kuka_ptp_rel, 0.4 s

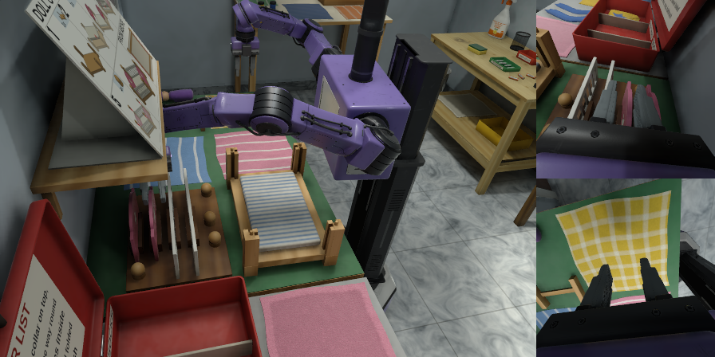R joints 117 92 88 127 -19 -143 -1, 350 -370 142, 0 0 -100, -100 -9 0, 43. L joints 119 4 31 58 42 139 72, 607 312 149, -12 91 -41, 99 13 -1, 28. Torso joints 563. Base. Camera 459 1035 793, -12 -76 -63, -99 11 5

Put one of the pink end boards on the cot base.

L: PTP_REL {A1 -1.78, A2 -1.06, A3 -0.57, A4 -3.91, A5 -0.03, A6 -0.42, A7 -1.56}
